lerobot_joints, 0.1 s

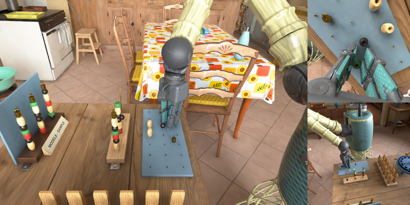R joints 157 45 21 138 -66 -55 22, 492 -259 22, 0 0 -100, 59 -81 0, 19. Torso joints 465. Camera 613 266 427, -10 -84 -54, -100 9 4
{"j1.pos": 156.5, "j2.pos": 45.3, "j3.pos": 21.1, "j4.pos": 137.9, "j5.pos": -66.5, "j6.pos": -55.3, "j7.pos": 21.9, "grip.pos": 17, "t1.pos": 465.5}

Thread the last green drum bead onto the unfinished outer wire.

{"j1.pos": 158.8, "j2.pos": 45.9, "j3.pos": 22.7, "j4.pos": 136.4, "j5.pos": -62.9, "j6.pos": -58.6, "j7.pos": 21.1, "grip.pos": 12, "t1.pos": 466.5}
